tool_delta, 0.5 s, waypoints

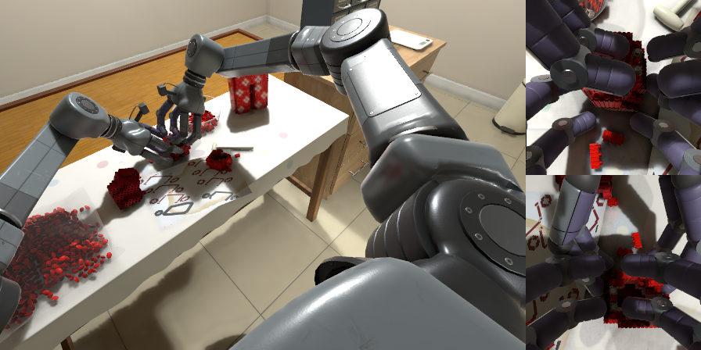R -272 518 603, -43 81 -40, -68 0 73, 13, tips 22 -16 156, 22 16 156, -22 17 156, -22 -16 156. L -298 556 605, 44 79 43, 69 1 -72, 59, tips 22 38 176, 22 -40 177, -22 -27 174, -22 27 174. Camera 1308, 0 75 67, 100 0 0

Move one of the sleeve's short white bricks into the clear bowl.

R499500501500500500487t500507500i500491500m500491500r500507500 L500500500500500500485t500493499i501512498m500497501r500503501
